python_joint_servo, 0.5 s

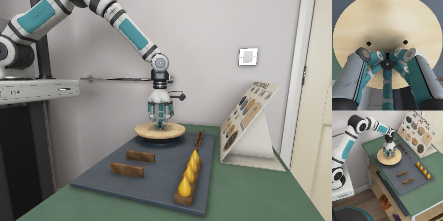R joints -30 43 93 0 44 166, 563 292 85, 0 0 -100, -73 -69 0, 21, tips 0 -18 146, 18 -6 146, 11 15 147, -11 15 146, -19 -6 146. Torso joints 666. Base. Camera 928 -368 288, -45 87 -19, 89 46 0
arm.servo_j([-0.525, 0.757, 1.620, 0.003, 0.761, 2.905])
arm.gripper.move(0.021)
arm.move_thumb(0.000, -0.018, 0.146)
arm.move_index(0.018, -0.006, 0.146)
arm.move_middle(0.011, 0.015, 0.147)
arm.move_ring(-0.011, 0.015, 0.146)
arm.move_little(-0.019, -0.006, 0.146)
torso.move(0.666)
base.move(0.000, 0.000, 0.000)

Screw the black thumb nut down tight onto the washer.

arm.servo_j([-0.526, 0.760, 1.615, 0.002, 0.767, 2.866])
arm.gripper.move(0.023)
arm.move_thumb(0.000, -0.019, 0.147)
arm.move_index(0.019, -0.006, 0.146)
arm.move_middle(0.012, 0.015, 0.147)
arm.move_little(-0.019, -0.007, 0.146)
